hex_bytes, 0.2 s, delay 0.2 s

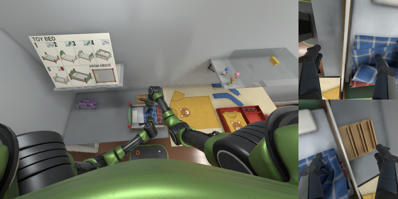R -31 886 429, -27 91 31, 17 -27 95, 126, tips 0 -75 145, 12 74 146, -12 74 146. L 4 906 235, 0 100 7, -6 -7 100, 126, tips 0 77 145, 12 -74 147, -12 -73 147. Base. Camera 975, 0 88 47, 100 0 0

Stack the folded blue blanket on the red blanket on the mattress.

8008008008008008000008008008008008008008008008008197BA7FC800800800102800800800800800800800800800800800800
